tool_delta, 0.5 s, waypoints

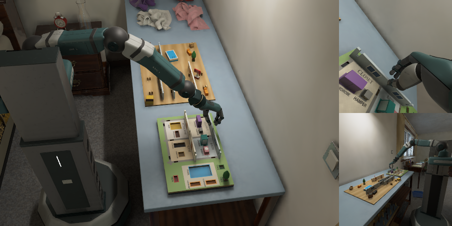R 206 1118 1011, 10 98 -20, 99 -7 13, 11, tips 15 34 125, 24 60 125, 6 60 125. Base. Camera 1214, 0 72 69, 100 0 0

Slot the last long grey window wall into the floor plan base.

R655414437499523504502t500499500i500501500m500501500 B500500500
